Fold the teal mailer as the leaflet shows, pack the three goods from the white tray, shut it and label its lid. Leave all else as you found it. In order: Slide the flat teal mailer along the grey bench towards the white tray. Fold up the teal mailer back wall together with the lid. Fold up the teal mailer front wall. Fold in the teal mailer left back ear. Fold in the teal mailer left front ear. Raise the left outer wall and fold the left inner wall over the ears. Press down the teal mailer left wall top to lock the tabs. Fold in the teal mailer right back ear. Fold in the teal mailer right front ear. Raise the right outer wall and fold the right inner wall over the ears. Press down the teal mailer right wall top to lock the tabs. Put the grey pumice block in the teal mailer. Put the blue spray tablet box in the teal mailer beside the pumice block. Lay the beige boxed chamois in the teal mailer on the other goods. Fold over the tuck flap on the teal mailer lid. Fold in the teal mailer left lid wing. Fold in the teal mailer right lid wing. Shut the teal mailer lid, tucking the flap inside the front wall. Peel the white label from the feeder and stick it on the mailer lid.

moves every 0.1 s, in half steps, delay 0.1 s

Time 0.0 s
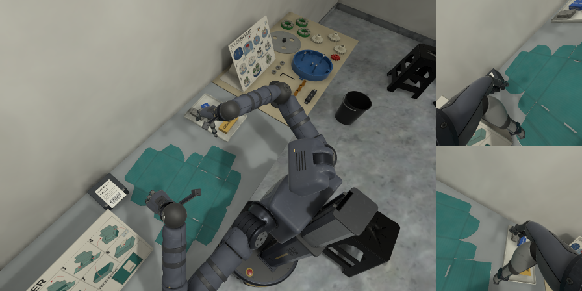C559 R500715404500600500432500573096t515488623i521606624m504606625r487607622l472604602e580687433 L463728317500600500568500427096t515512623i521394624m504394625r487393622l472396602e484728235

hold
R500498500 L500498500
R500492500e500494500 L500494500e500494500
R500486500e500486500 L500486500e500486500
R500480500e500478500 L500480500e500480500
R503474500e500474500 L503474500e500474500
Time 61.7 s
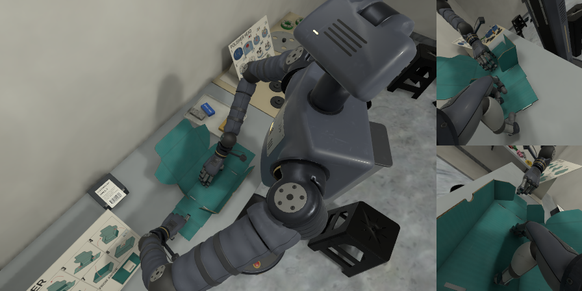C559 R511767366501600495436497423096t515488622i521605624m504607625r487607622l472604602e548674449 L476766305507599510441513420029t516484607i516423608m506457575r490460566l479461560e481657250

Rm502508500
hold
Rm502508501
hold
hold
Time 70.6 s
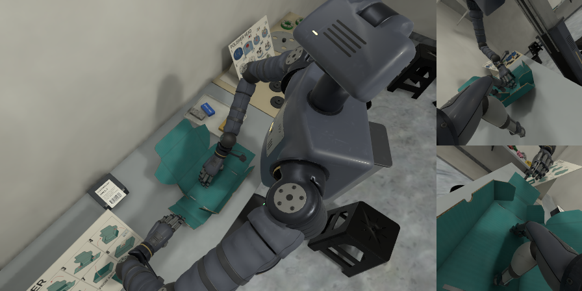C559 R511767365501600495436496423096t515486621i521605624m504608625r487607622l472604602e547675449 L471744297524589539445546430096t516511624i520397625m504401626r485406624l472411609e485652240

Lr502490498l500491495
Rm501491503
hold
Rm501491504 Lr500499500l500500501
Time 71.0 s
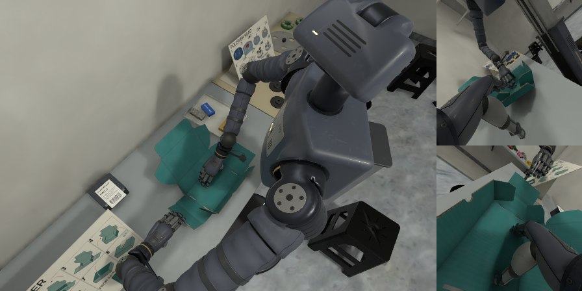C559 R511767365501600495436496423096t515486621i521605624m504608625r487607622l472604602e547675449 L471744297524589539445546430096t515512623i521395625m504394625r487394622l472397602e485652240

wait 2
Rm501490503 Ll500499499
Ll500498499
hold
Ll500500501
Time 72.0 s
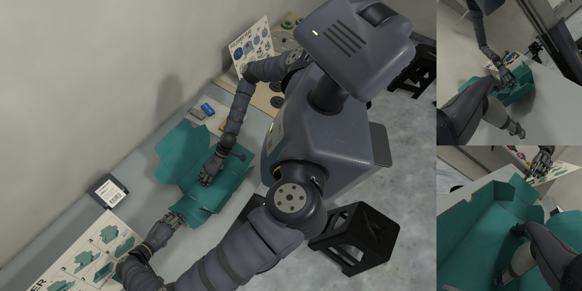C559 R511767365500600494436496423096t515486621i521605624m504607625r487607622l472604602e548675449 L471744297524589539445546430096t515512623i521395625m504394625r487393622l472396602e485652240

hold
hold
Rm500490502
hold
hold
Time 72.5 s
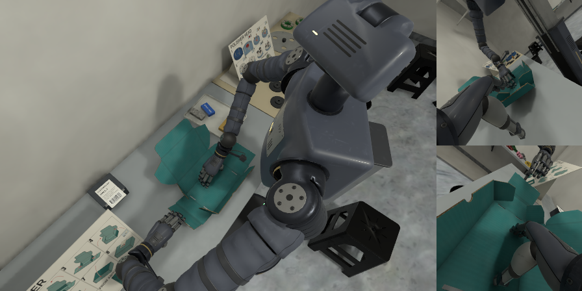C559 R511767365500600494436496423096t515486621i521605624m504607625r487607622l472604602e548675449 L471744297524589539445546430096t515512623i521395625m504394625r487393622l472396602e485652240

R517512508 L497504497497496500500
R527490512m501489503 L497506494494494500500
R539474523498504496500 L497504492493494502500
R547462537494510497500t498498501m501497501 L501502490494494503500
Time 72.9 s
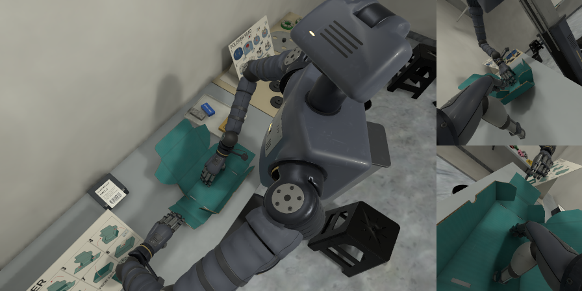C559 R514766367502600495436498423096t518491623i521605624m504599627r487607622l472604602e549674451 L470745297523590537447544428096t515512623i521395625m504394625r487393622l472396602e485652239

R561464552491512497500t497497500m500507498 L504502490494492503500
R568470565491514497500t497497500m499509498 L504504493494492503500
R567478575490516499500 L501506493494494503500
R558482578487518499500 L498506490494494500500
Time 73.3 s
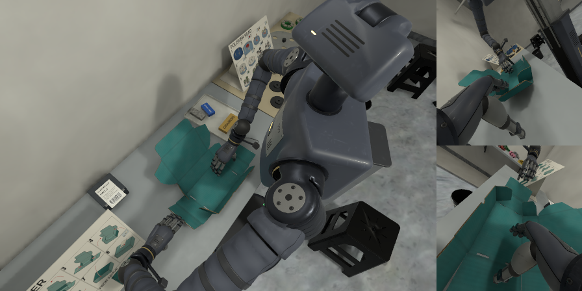C559 R527758379503599489428494430096t516488623i521605624m504604626r487607622l472604602e565667460 L471745295519592535450540423096t515512623i521395625m504394625r487393622l472396602e487650236

R545490571486518497500 L498504493494494500500
R534496560487518499500 L500504494
R528498555487518499500 L500504494499496501500
R527498556487518499500 L500504494496496502500
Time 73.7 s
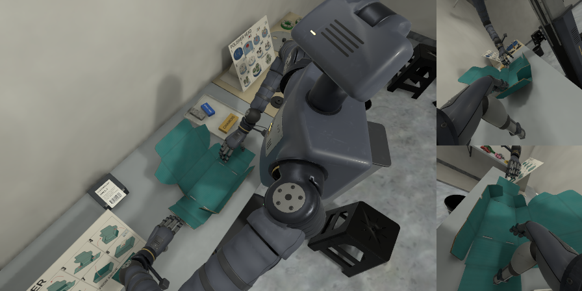C559 R536756393502598478420488441096t515487623i521605624m504606626r487607622l472604602e586658465 L470746293518593532452537420096t515512623i521395625m504394625r487393622l472396602e487649235

R524500559487520499500 L500504494496496502500
R524502559486522497500 L500504494496496502500
R517502560483524498500 L501504493496494502500
R506502561482528499500 L500504492496494502500
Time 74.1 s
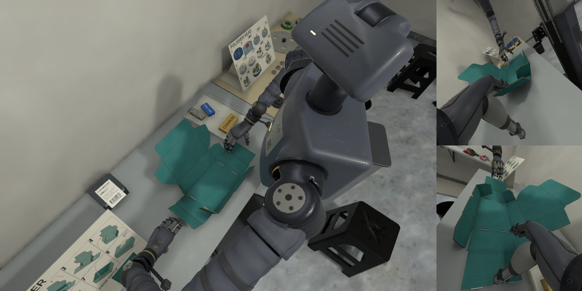C559 R542755405499595468412484456096t515487623i521605624m504606626r487607622l472604602e603654462 L470747292516594530455534417096t515512623i521395625m504394625r487393622l472396602e488649233

R491504550480530498500 L500504492494494503500
R478506537480530498500 L500506492494494503500
R470506532480530498500 L498504493496494502500
R468506530480530498500 L498504493494494500500
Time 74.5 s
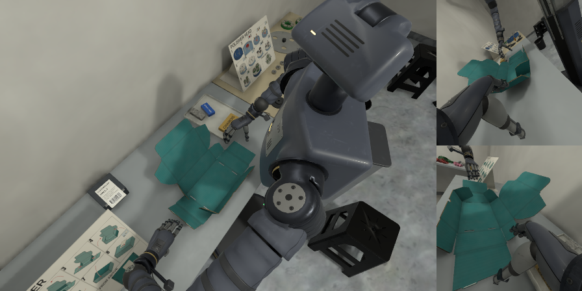C559 R539756414492589455404480479096t515487623i521605624m504606626r487607622l472604602e610655458 L470748290513595527458530414096t515512623i521395625m504394625r487393622l472396602e489647231

R468508525480530498500 L500504492493494502500
R466512518480530498500 L500506492494494503500
R462518502484522499500 L503508494496494502500
R457522484 L504510498497494500500
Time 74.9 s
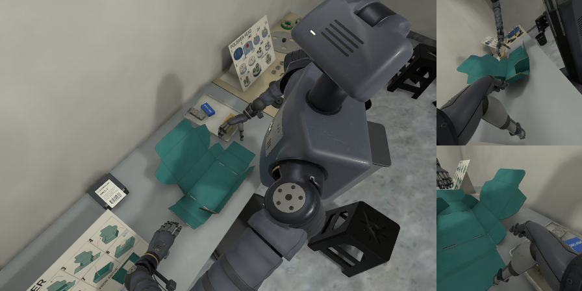C559 R531757419482581445402481503096t515487623i521605624m504606626r487607622l472604602e610661454 L470749288510597524462526411096t515512623i521395625m504394625r487393622l472396602e490646230

R457524470 L504514501500494500500
R460526464 L504516504503496500500
R467526463 L507518507503496500500
R475526465500498500500 L507518507503496500500
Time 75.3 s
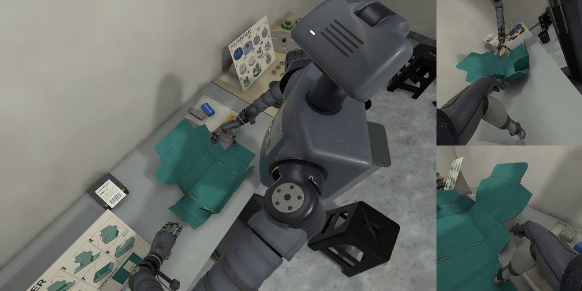C559 R522763412481580444402481505096t515487623i521605624m504606626r487607622l472604602e605669450 L471752288510597524465526410096t515512623i521395625m504394625r487393622l472396602e491648230

R485528475500496500500 L509518505501496499500
R493532487501496501500 L509518505501496499500
R501534490501494501500t497505501 L517504522508496494500e499508507
R505528491502494504500t491508502 L531482543517496488500e500504503
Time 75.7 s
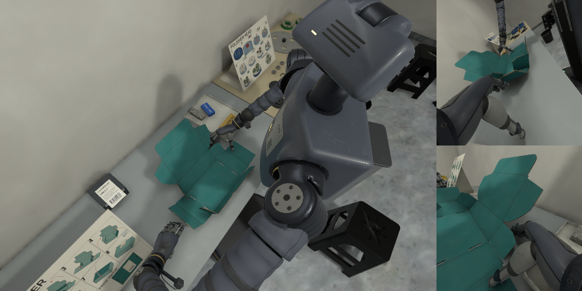C559 R518766408484580443402482502096t525481621i521605624m504606626r487607622l472604602e600674449 L473755290510596526468528409096t515512623i521396625m504394625r487393622l472396602e492651231

R507522493502496507500t489510503 L541468556518496484500e507504496
R507518493502496510500t484511504m500501500 L548466557518494484500e511506491
R505516491502496510500t482512504 L551468557514488486500
R505516491502496510500t480513503 L554472554507478487500m500499500
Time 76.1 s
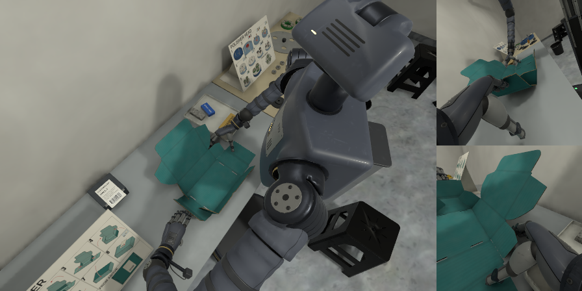C559 R519767408488580442401483498096t529482621i521605624m504606626r488607622l472604602e597673450 L483749302519590539476543413096t515512623i520396625m504394625r487393622l472396602e493652230

R504516493502494513500t477513503 L558478552501470487500i501498499
R504516493503494511500t475513502 L559484551497466489500i501497499
R504518496503494511500t472514502 L556490548494466492500
R504518496502494513500t470514501 L553494543494466492500i501495498
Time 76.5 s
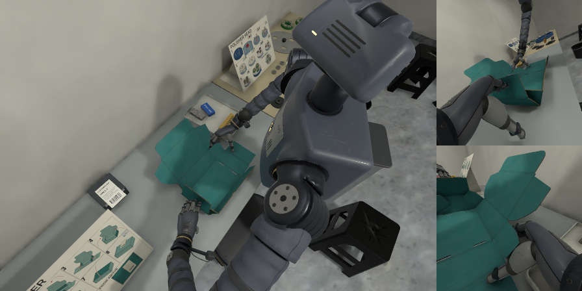C559 R519767406490580441402483494096t528485622i521606624m504606626r488607622l472604602e595673451 L495745313517589543500544410096t515512623i521397625m504393625r487393622l472396602e499652225

R503518497502494513500t468515501 L549498536494466492500
R501518496503494511500t468515500i501500500 L544502529496466493500i501497499
R503520497505494513500t468516500 L539508523503468497500
R501520499503494514500t470516500 L533512521511472503500i501496498
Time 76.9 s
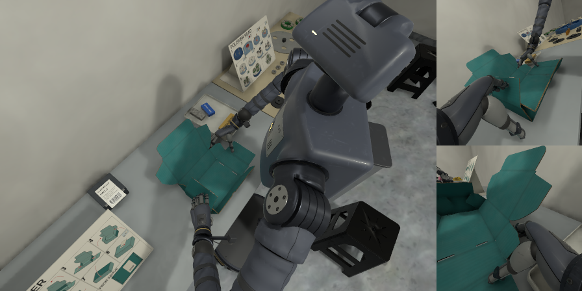C559 R519766405492579439402483491096t525485622i521606624m504606626r488607622l472604602e594673452 L505745320511589544525540412096t515512623i521395624m504393625r487393622l472396602e511658220

R503520500503492514500t470516500i501499500 L529514519517472505500
R501522501503492514500t471516500 L524516518520472508500
R501522501503492514500t473516501i501498501 L523518516521472509500
R500522500505492515500i500496502 L522518515521472509500
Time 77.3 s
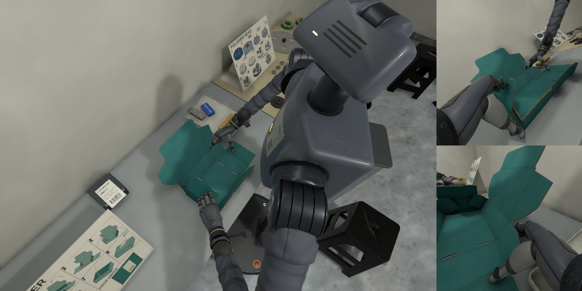C559 R520766405493579439402482487096t525486623i521605624m504606626r488607622l472604602e593673452 L511747323498583556541552425096t515512623i521394624m504393625r487393622l472396602e533669219

Ri500494502 L517516511514480508500
R501520501503496514500i500493502 L507508507507490504500i502497499e523514511
Rt470516500 L500504503501498501500
R500522503t469516500i500497501 L497502503
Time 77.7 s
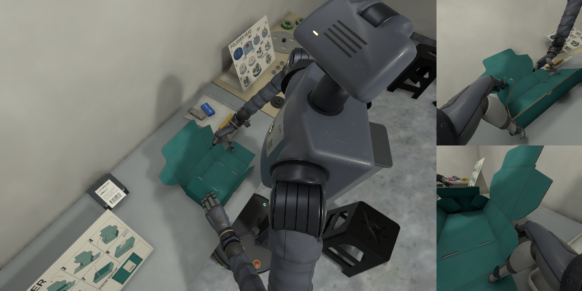C559 R520766404494579439403481485096t526487623i521600626m504606626r488607622l472604602e592673452 L513749325487577563547560435096t515512623i521394624m504393625r487393622l472396602e547675223

Ri500497501
Li501500500
Rt469517500
Ri500498500 L500498508i500501500
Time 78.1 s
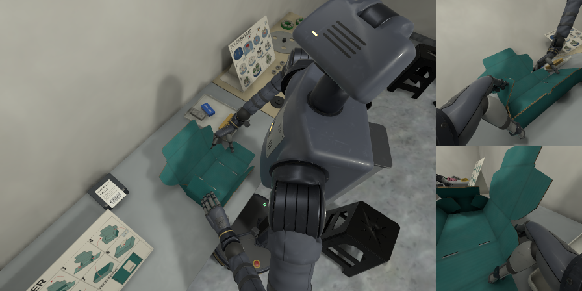C559 R520766404494579439403481485096t525486623i521599626m504606626r488607622l472604602e592673453 L513749325488577562547560435096t515512623i522393624m504393625r487393622l472396602e546675223

hold
Ri500499500
Rt469517500
Rt469517500i500499501
Ri500499500
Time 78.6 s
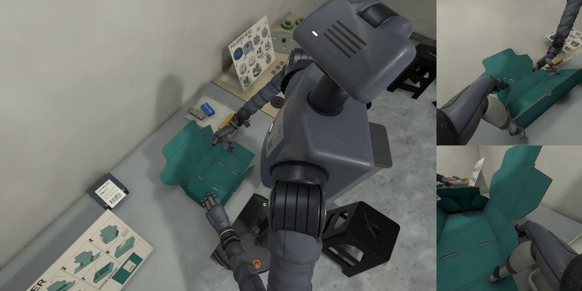C559 R520766404494579439403481485096t525487623i521598626m504606626r488607622l472604602e592673453 L514749325488577563547560435096t515512623i521396625m504393625r487393622l472396602e547675223

R500520500502490516500e506526473 L492500514491496497500i501497499
R501520496502480518500i500499500 L482498527480490495500
R503520491503472520500i501501500 L479496533477490495500
R503518491503470520500i501500500 L479496530479494496500i501497498
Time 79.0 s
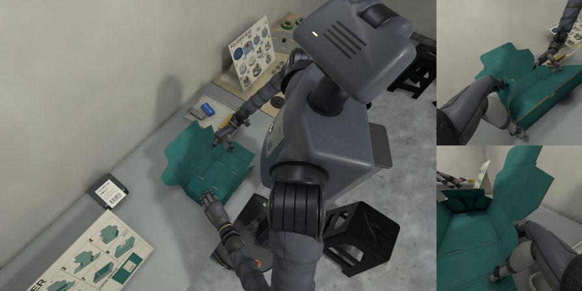C559 R520766403498579438405479477096t525487623i520597626m504606626r488607622l472604602e591673453 L512749328487582555551553433096t515512623i521394624m504393625r487393622l472396602e551676225

R503520491502470521500i501500500 L478498526482498496500
R503520491502472521500 L476498522484500496500
R504520490502472521500 L478500520486500497500t500498501
R505520489502470521500t467512498 L479500522486500497500t500497501i500496498
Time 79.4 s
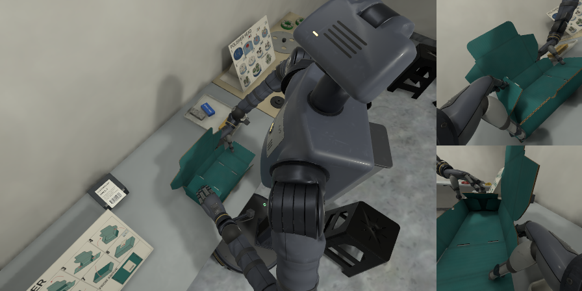C559 R521765401505579439412475459096t527490624i520598626m504606626r488607622l472604602e585673454 L508748332488589544553543427096t515514622i522396625m504393625r487393622l472396602e558680230

R505520491502476518500t467511498 L485500516489500497500
Rt467508497i503500500 Lt500496501i500495497
Rt463506496 Li500494497
Rt463505496 Lt500497501
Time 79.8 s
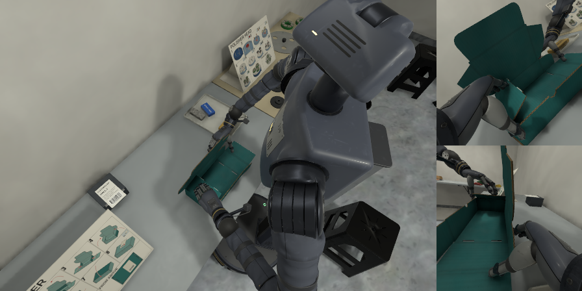C559 R522765400509580441417473451094t528493625i518598626m504606626r488607622l472604602e582674454 L506748334489591539554538425096t515513623i521395625m504393625r487393622l472396602e560683234

R503522497500494514500t463503495i505498501 Li500494497
R503522497t463502495i505498501 Li501494497
Rt463501495i505498501 Li501494497
Rt463501495i506499501 Li501494497
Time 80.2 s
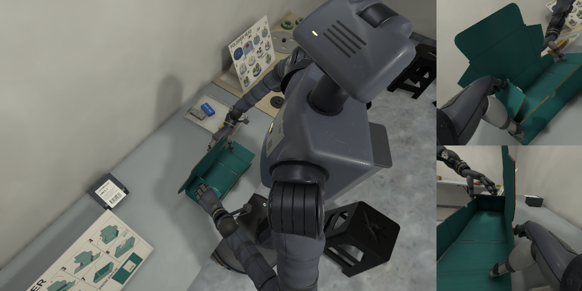C559 R521765400509580441417472451095t528492624i518597626m504606626r488607622l472604602e583674454 L506748334489592539554538425096t515512623i521393624m504393625r487393622l472396602e560683234

Rt464500494
Ri507499500
Rt463499494i507500500 Li500499500
Ri507501500 Lt499497501i500502501
Ri507500501
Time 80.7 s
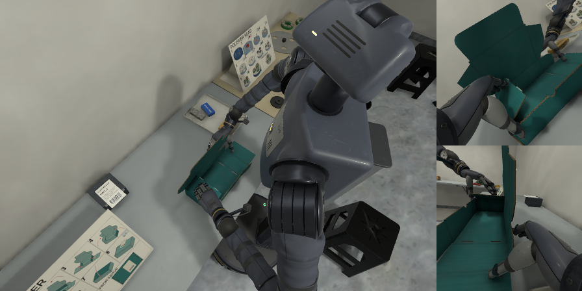C559 R521765400508580440417472452095t528491624i520596626m504606626r488607622l472604602e583674454 L506748334489592539554538425096t515512623i522391623m504393625r487393622l472396602e560683234

Rt463498494i507501500
Rt464498494 Li500502501
Rt464497494i507502499 L499504504497502500500i499502501
Rt465497494i507503499 L499510510484506502500t500498500i499503501
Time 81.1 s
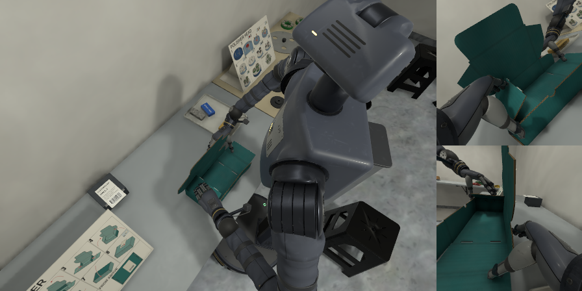C559 R521765400508580440417472452096t529490624i521596626m504606626r488607622l472604602e583674454 L506748334489592539554538425096t515512623i521393624m504393625r487393622l472396602e560683234

Rt465496494 L500516517473510502500
Rt466496494i506501500 L503518520466512501500t499499500
Rt466495494i505500501 L503516520465514502500
Rt467495494 L503516517465514502500i501500500m500501500
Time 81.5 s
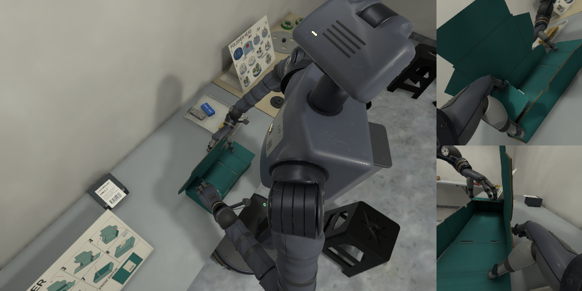C559 R521765400508580440417472452096t529490624i522596626m504606626r488607622l472604602e583674454 L506751336490597521547523415096t515512623i520396625m504393625r487393622l472396602e562687240

Rt467494494i505501500 L505518513465514502500i501499500
Ri505503499 L505518513463512501500i501497499
Rt468494494i505504499 L503518511465508499500m501502501e501524557
Rt469493494i505505499 L502518507465506497500e498522557
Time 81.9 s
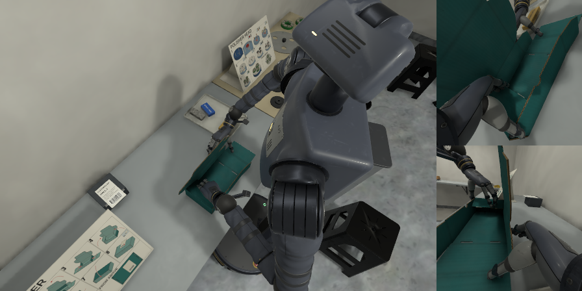C559 R521765400508580440417472452096t529490623i522596627m504606626r488607622l472604602e583674454 L507755338489599496539501408096t515513623i521395625m503393625r487393622l472396602e562692250

L501516501467506496500t500497501
Rt470493494i504503499 L500512489487512499500t501496501
Rt470492494 L500508477509520503500
Ri503502499 L499506463521524504500t500496500
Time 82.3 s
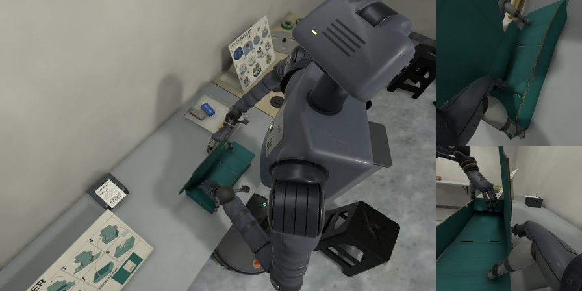C559 R521765399508580440418472451096t530490623i522599626m504606626r488607622l472604602e582674454 L508757336488598482532487406096t515511623i521394624m504393625r487392621l472396602e561695256

Rt471491493 L499504460524522504500
Rt472490493i502500500 L498502473516512501500t500502500
L498500490506504500500t500504500m499503501
Rt471491493 Lr500502501
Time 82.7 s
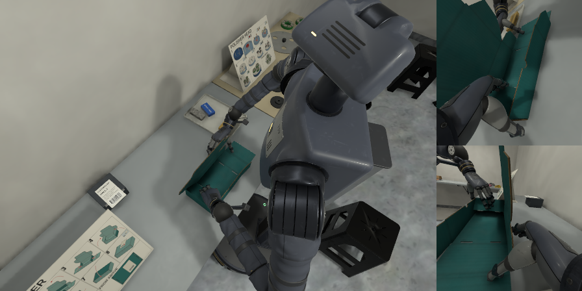C559 R520765399508580441418472451096t529488623i522599625m504606626r488607622l472604602e582674454 L508758330485599497520500402096t515510623i521394624m505392625r487392621l472396602e555689241

Rt475490494i502499501 Lr500503501
Rt474490494i501498501 L499502501m499503500
Rt477489494i501496501 L497502500501502499500t500497501i500508501m500506500r500506500l500503502
Rt476489494i501497501 L494504497507514498500t500489501i500515501m500513499r500513500l500509505
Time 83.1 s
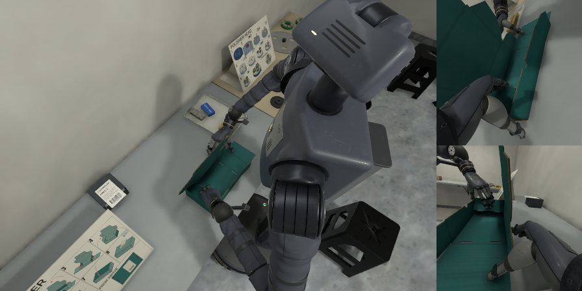C559 R520765399508580441418471450096t530488623i522599626m504606626r488607622l472604602e582674454 L508758330485599498519501402096t515512623i521394624m504394626r487393622l472396602e554689241

Rt477488494 L491506492511528500500t500489501i500515501m500512500
Rt479489494 L486508489514534500500t500487500i500512500m500512500r500512500l501509504
Rt479488494i501499500 L483508489516534498500t499489500i500512500m500513501r500513500l501510503
Rt478488494i501500500 L483508492513534495500t500488500i500505500m499500500r500500501l501509502
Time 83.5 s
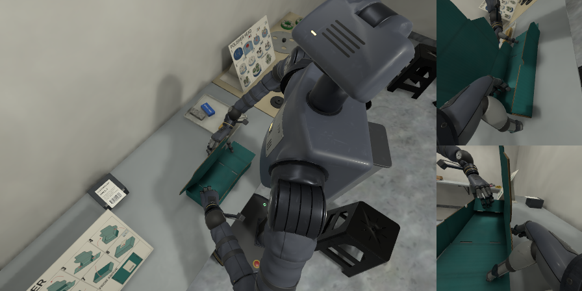C559 R520765399508580441419471450096t531487622i522597627m504606626r488607622l472604602e582674453 L506758329486598510499510400075t515498624i521412625m504404625r488405621l472406607e541684234

L480506495508536494500t500496500i500501500m500501500r500501500l500505501e398466494
Ri501501499 L479506499506536494500t500495500i500501500r500501500
Rt477489494i500501499 L477504503506536494500t500495500i499505500m500504500r500500499l500502500
Ri500502499 L478502506506536494500i499506500m500504500r500501500
